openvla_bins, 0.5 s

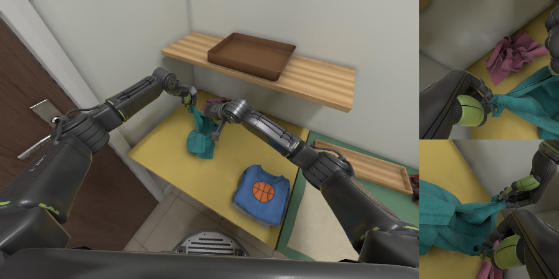R 25 -82 706, 16 25 95, -81 -52 28, 0, tips 14 36 125, 17 50 125, 6 45 63, -10 43 56, -22 42 51. L -90 -151 744, 0 62 79, -47 69 -54, 0, tips 17 -46 123, 21 -61 125, 3 -51 127, -13 -50 122, -28 -51 110. Base. Head 2 52. Camera 605, 0 -61 -79

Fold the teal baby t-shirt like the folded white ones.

145 126 99 128 102 145 0 128 128 128 128 128 128 128 128 128 128 128 128 128 128 128 126 123 111 128 119 116 0 128 128 128 128 128 128 128 128 128 128 128 128 128 128 128 128 128 128 128 128
